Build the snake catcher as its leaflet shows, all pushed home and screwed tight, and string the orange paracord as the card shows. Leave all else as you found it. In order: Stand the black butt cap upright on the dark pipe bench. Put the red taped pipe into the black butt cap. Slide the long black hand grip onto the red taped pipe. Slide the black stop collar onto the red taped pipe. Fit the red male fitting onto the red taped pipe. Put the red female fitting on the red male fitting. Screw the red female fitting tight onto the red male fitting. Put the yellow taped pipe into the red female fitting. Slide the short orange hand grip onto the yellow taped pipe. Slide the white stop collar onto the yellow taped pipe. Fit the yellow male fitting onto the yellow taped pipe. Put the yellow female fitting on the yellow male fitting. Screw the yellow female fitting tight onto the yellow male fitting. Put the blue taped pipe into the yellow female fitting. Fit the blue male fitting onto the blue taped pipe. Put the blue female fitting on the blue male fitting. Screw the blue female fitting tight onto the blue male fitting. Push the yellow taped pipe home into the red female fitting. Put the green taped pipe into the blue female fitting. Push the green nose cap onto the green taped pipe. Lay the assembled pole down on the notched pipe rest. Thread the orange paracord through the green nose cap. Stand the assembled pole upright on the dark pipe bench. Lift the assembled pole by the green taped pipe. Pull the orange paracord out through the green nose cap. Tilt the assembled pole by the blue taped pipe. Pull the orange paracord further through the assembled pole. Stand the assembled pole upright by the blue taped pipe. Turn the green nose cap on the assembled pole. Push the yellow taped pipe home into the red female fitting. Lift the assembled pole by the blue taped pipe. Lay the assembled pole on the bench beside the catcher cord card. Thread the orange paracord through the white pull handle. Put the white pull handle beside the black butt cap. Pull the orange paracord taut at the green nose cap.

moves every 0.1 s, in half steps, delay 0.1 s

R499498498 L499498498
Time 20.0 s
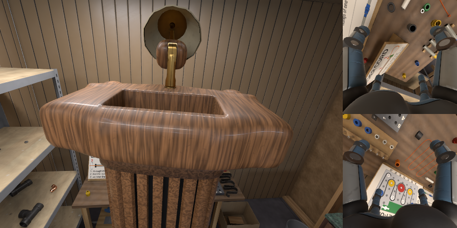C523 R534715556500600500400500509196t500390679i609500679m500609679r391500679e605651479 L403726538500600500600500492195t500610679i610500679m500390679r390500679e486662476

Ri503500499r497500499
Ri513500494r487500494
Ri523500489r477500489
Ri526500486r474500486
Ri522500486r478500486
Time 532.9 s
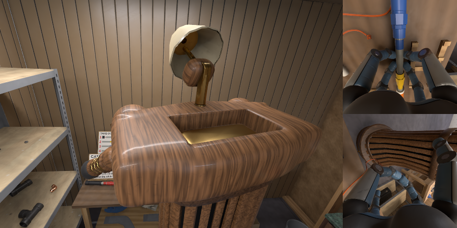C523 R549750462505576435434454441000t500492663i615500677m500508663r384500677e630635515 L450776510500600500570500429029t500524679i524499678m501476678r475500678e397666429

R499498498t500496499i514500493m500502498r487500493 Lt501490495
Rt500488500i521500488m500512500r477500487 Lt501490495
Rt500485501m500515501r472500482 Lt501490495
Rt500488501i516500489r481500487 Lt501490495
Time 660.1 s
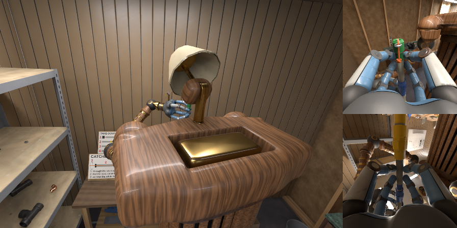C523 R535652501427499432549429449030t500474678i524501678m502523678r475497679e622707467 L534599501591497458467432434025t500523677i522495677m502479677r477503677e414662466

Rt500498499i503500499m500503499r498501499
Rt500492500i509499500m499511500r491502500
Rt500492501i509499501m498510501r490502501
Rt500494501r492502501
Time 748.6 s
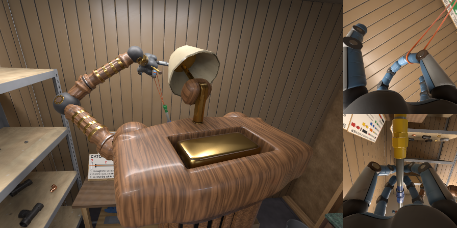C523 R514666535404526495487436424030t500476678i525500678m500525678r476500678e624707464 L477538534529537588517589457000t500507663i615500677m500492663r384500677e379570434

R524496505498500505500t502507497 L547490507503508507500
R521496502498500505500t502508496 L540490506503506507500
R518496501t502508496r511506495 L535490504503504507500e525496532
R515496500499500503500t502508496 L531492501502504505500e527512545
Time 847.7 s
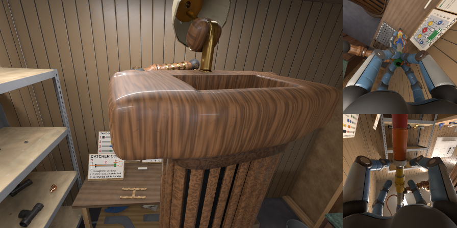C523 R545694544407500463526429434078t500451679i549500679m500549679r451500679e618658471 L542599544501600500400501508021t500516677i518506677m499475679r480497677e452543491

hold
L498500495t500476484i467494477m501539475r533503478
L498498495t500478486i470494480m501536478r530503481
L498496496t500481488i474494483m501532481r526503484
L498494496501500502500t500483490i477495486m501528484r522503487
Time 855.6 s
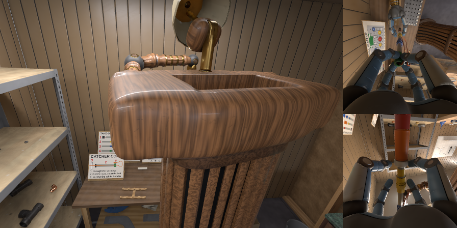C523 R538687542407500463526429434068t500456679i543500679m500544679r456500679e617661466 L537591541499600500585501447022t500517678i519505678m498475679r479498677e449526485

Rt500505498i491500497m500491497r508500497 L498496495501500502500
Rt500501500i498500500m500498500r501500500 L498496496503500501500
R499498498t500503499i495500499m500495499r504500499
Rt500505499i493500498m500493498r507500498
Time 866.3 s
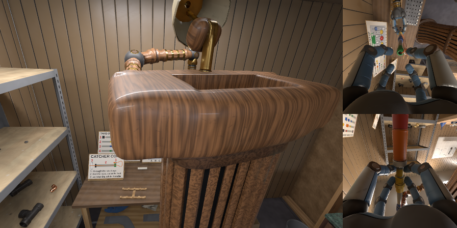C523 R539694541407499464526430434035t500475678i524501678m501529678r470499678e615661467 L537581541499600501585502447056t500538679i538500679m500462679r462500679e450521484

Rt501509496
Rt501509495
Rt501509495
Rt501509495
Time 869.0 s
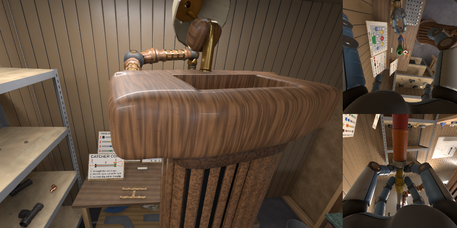C523 R539694541407499464526430434035t500475678i524501678m501529678r470499678e615661467 L537581540499600503585502447184t500600679i644500660m500396679r354500658e448521483

Rt501509496 L472494462509508496500t500495500m500512500
Rt501509496 L471494458511510495500t500496500m500512500e446508487
Rt501509496 L470494457514512496500t500495500m500512500e446522491
Rt501509496 L472496456514512496500t500493500m500512500e444532492
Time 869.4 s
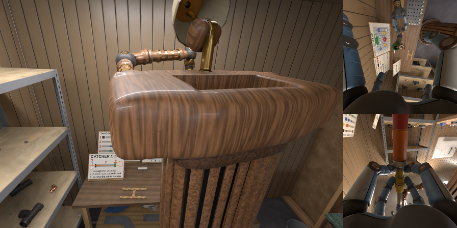C523 R539694541407499464526430434035t500475678i524501678m501529678r470499678e615661467 L532580533502599511581504442162t500592679i644500660m500411679r354500658e436522481

Rt501509495 L473502459513512494500t500492500m500512500e443522484
Rt501509495 L472508462515514495500t500492500m500512500
Rt501509495 L472514462517514494500t500492500m500512500
Rt501509496 L474518466519516494500t500492500m500512500
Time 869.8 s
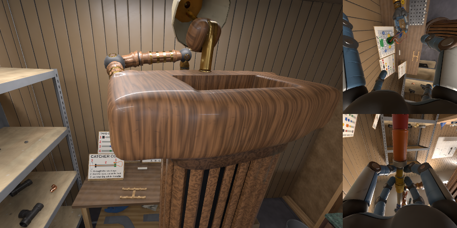C523 R539694541407499464526430434035t500475678i524501678m501529678r470499678e615661467 L526581526507597522575509435139t500583679i644500660m500425679r354500658e423526477

Rt501509496 L476522471519516494500t500492500m500512500
Rt501509496 L480524474517516494500t500492500m500512500
Rt501509496 L480526476517516494500t500492500m500512500
Rt501509495 L481528478519516494500t500489500m500512500
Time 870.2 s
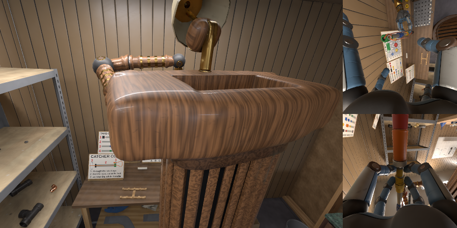C523 R539694541407499464526430434035t500475678i524501678m501529678r470499678e615661467 L521586520515592535567516428115t500574679i644500660m500439679r354500658e410531471

Rt501509495 L482530480519516494500t500488500m500512500e448536473
Rt501509495 L482530480516514493500t500488500m500512495e450538472
Rt501509496 L482530480518514492500t500488500m500512491e452546471
Rt501509496 L482532480519516494500t500488500m500511488e451550469
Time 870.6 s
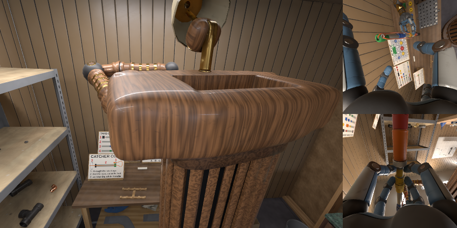C523 R539694541407499464526430434035t500475678i524501678m501529678r470499678e615661467 L518592517524586545560524423087t500560679i644500660m500453678r354500658e399538465

Rt501509496 L483532481519516494500t500487497m500512488e452552467
Rt501509496 L484532483519516494500t500487492m500511492
Rt501509496 L486534484519516494500t500489489m500511496
Rt501509495 L489536490519516494500t500490488m500506499
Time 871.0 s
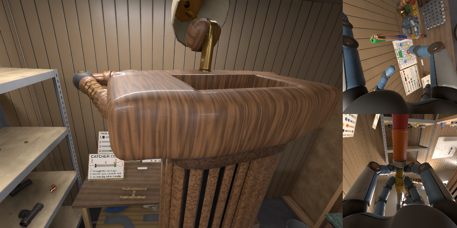C523 R539694541407499464526430434035t500475678i524501678m501529678r470499678e615661467 L515600514536576555550534420052t500542674i644500660m500470663r354500658e386553456

Rt501509495 L494540496519514494500t500488491m500504500e467564466
Rt501509495e503494512 L501542502517512494500e477564473
Rt501509496 L509538509512510497500t500493498
Rt501509496 L515534519507506497500t500495500
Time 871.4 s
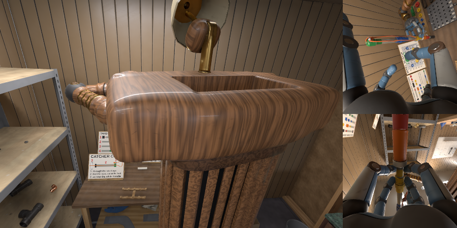C523 R539694541407499464526430434035t500475678i524501678m501529678r470499678e616661467 L514608514544567560544542421035t500530663i644500660m500475663r354500658e382563452

Rt501509496 L520532526t500506502i502500498m500503498
Rt501509496 L523526527502502499500t500502499i499500501m500509495r503500502
Rt501509496 L522522525t500498499i503500497m499500500r500500499e521516522
Rt501509495 L520518524m500498502r499500499e521510522
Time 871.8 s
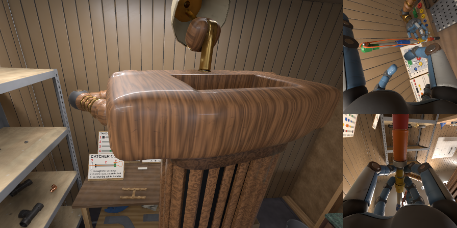C523 R539694541407499464526430434035t500475678i524501678m501529678r470499678e616661468 L519615520547564560542544420033t500531664i643500660m500478661r355500659e384572455

Rt501509495 L514516518m500495503e516510517
Rt501509495 L509510511
Rt501508496 L506504504
Rt501508496 L502502499
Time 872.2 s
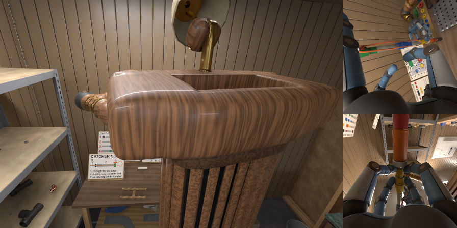C523 R539694541407499464526430434035t500475678i524501678m501529678r470499678e616661468 L523619525547564560542544420030t500525663i643500660m500476663r354500657e388574459

Rt501508496
Rt501509496
Rt501509496
Rt501509496
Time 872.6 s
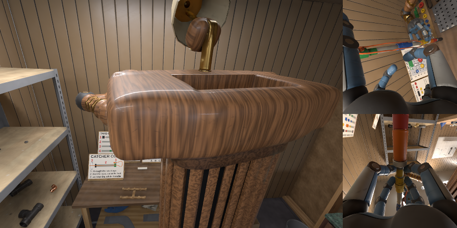C523 R539694541407499464526430434035t500475678i524501678m501529678r470499678e616661468 L523619525547564560542544421030t500525663i643500660m500475663r354500657e389575459

Rt501509496
Rt501509496
Rt501509495
Rt501509495
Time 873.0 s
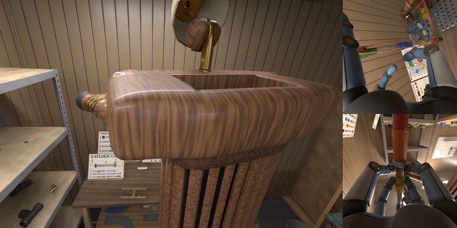C523 R539694541407499464526430434035t500475678i524501678m501529678r470499678e616661468 L523619525547564560542544421030t500525663i643500660m500475663r354500657e389575459

Rt501509495
Rt501508496
Rt501508496
Rt501508496
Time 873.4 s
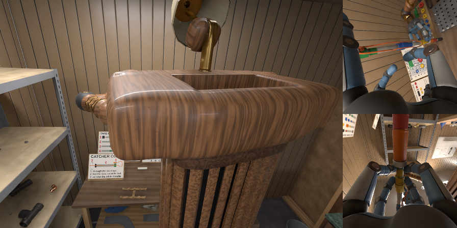C523 R539694541407499464526430434035t500475678i524501678m501529678r470499678e616661468 L523619525547564560542544421030t500525663i643500660m500475663r354500657e389575459

Rt501509496
Rt501509496
Rt501509496 Lt500499500i503500497m500502500
Rt501509496r507505497 L501500497500498500500t500498499i502500498m500503498r501500501
Rt501509495 L506504499502496499500t500499500i503500497m500501500r501500500
Rt501509495 L514512502502496499500t500498499i503500498m500504498r501500501
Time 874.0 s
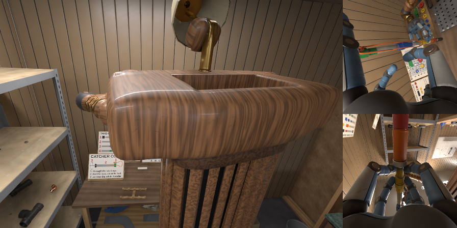C523 R539694541407499464526430434035t500475678i524501678m501529678r470499678e616661468 L523619526547564561542544421028t500524662i643500660m500477663r354500657e389575459

Rt501509495 L522516505502494499500t500495497i500501500m500508495r505500504
Rt501508496 L525518506504492498500t500499500i503500497m500501500r499500499
Rt501508496 L526516508504494498500t500501502m500497502e526530519
Rt501508496 L520512511504496498500e523518516
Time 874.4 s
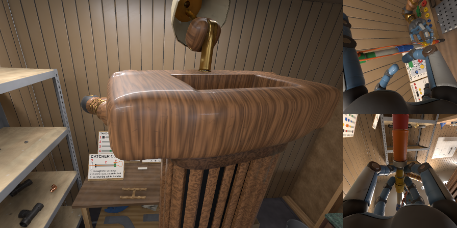C523 R539694541407499464526430434035t500475678i524501678m501529678r470499678e616661468 L528623528544563564547545424020t500521661i644500659m500481660r357500660e396583464

Rt501509496 L516510512t500501501e519512513
Rt501509496 L512506512502498499500e514506511
Rt501509496 L509504511
Rt501509496 L509504511
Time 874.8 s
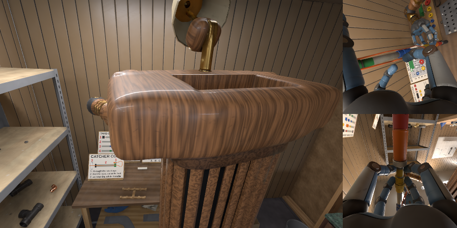C523 R539694541407499464526430434035t500475678i524501678m501529678r470499678e616661468 L532625531544562566548546425026t500523663i646500657m500477663r354500657e399584467

Rt501509496m495492497 L508502514
Rt501509495 L508500512
Rt501509495 L508502508
Rt501509495
